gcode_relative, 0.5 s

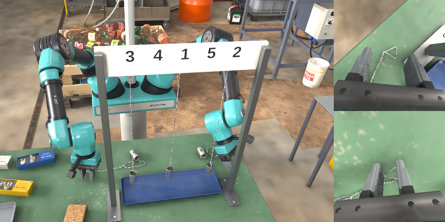R 716 -266 25, 7 -3 -100, -32 -95 0, 26. L 794 301 51, 47 35 -81, 59 -81 -1, 60. Camera 1525 -184 910, -78 21 -60, 23 97 4

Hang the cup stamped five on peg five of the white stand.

T1 G91 G1 X-14.9 Y73.4 Z125.8 A-11.1 B-27.1 C10.7 S19.9
T2 G91 G1 X0.1 Y-0.1 Z0.0
